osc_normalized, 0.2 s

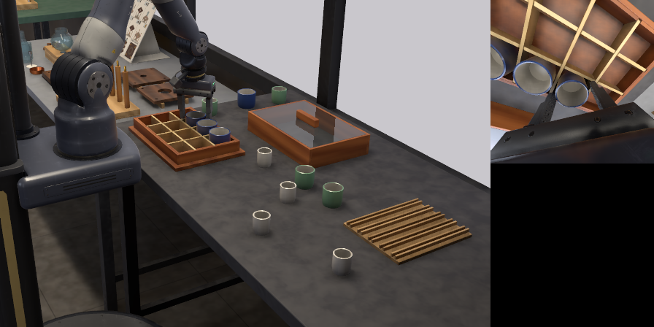R 427 141 63, 8 7 -99, -70 72 0, 68. Base. Camera -392 -1458 790, 47 76 -44, 86 -52 3

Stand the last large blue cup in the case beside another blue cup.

[0.040, 0.023, 0.144, 0.000, -0.004, 0.000, -0.24, 0.000, 0.000, 0.000]
